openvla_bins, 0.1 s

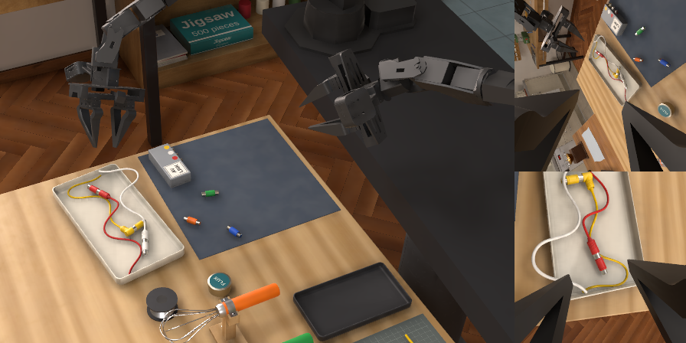R -285 -57 1569, -11 99 12, -66 2 -75, 45. L 84 -90 1346, -80 26 55, 40 90 15, 36. Camera 1876, 3 -74 -67

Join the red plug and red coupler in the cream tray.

132 116 124 128 128 128 175 128 128 128 128 128 128 137
